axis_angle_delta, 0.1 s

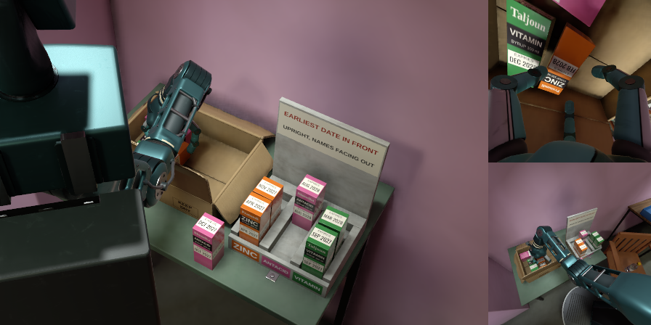R 489 -186 862, -15 3 -99, -70 -70 9, 80, tips 0 -48 152, 42 24 153, -42 24 152. Camera -524 -100 2002, 63 -17 -76, -22 -98 3

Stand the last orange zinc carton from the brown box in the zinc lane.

position: 0.0 0.0 -0.7; rotation: -0.35 -0.70 -0.63 0.1; gripper: 8.0; thumb: 0.0 0.0 0.0; index: 0.0 0.0 0.0; middle: 0.0 0.0 0.0
